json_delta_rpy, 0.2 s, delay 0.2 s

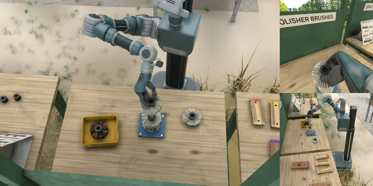R 513 12 1066, 31 53 -79, 86 -51 -1, 20, tips 15 23 124, 15 71 125, 7 45 62, -10 42 56, -22 42 51. Base. Camera 1134 235 2329, -45 -20 -87, -33 94 -5

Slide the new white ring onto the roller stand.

{"arm": {"position": {"x": 2.1, "y": 1.0, "z": -7.9}, "rotation": {"roll": 0.0, "pitch": 0.0, "yaw": -0.5}, "grip": 0.05}}
